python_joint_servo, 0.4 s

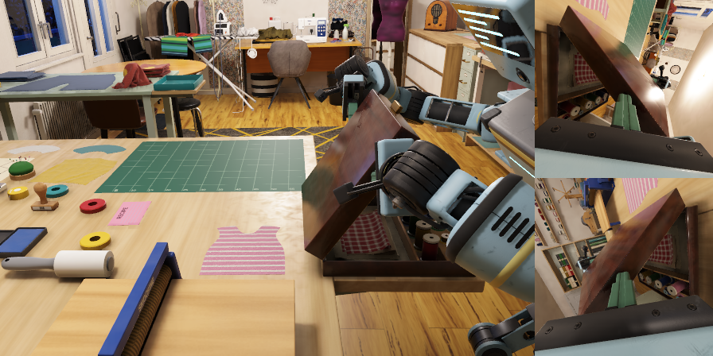R joints 117 54 -57 100 131 -65 51, 525 -147 214, 7 91 -42, -3 -42 -91, 0. L joints 124 61 -67 101 141 -63 43, 518 176 215, 7 -91 -40, 4 -40 92, 0. Torso joints 294. Base. Camera 652 885 523, 7 -91 -40, -100 -6 -3
right.servo_j([2.042, 0.944, -0.991, 1.751, 2.286, -1.141, 0.889])
right.gripper.move(0.000)
left.servo_j([2.167, 1.063, -1.178, 1.758, 2.456, -1.100, 0.758])
left.gripper.move(0.000)
torso.move(0.294)
base.move(0.000, 0.000, 0.000)

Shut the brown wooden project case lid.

right.servo_j([2.036, 0.940, -0.996, 1.763, 2.278, -1.131, 0.895])
left.servo_j([2.161, 1.066, -1.178, 1.771, 2.454, -1.091, 0.761])
